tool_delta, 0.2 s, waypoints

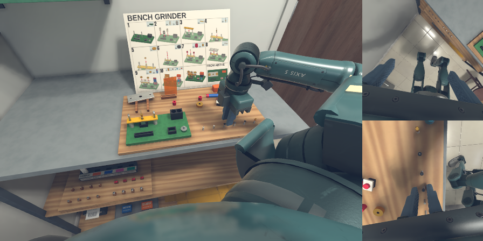R 154 391 386, 0 100 0, 31 0 -95, 18. L -360 102 68, 0 100 0, 76 0 65, 110. Base. Head -40 46. Camera 441, 0 72 70, 100 0 0

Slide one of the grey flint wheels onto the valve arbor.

R500500506 B500500500
